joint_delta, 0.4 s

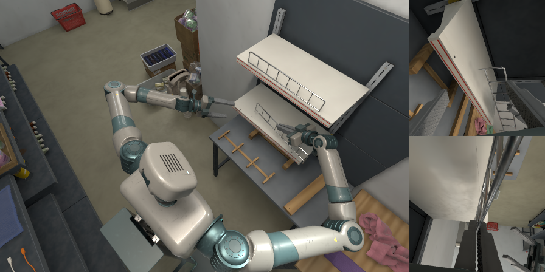R joints 70 40 -63 96 101 -55 -30, 696 -60 399, 21 79 -58, -96 26 0, 4. L joints 72 72 -89 128 21 -19 -32, 619 216 374, 71 -62 -34, 26 -22 94, 100. Torso joints 842. Base. Camera 15 -234 1343, 35 38 -86, 69 -72 -4

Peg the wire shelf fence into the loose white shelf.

R514404487416528472425497 L497500502501497500502500 T501 B500500500
